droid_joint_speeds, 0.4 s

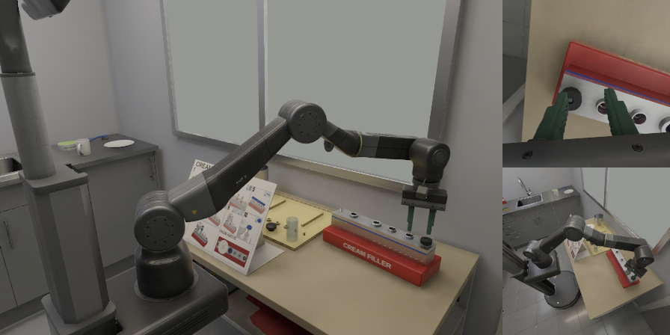R joints 28 66 33 0 81 131, 666 -400 168, 0 0 -100, -35 94 0, 39. Torso joints 545. Base. Camera -298 -729 665, 65 70 -32, 73 -69 -2

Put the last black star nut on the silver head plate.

[0.00, -0.01, 0.01, 0.00, -0.01, 0.00, 0.64, 0.000, 0.000, 0.138, 0.000]
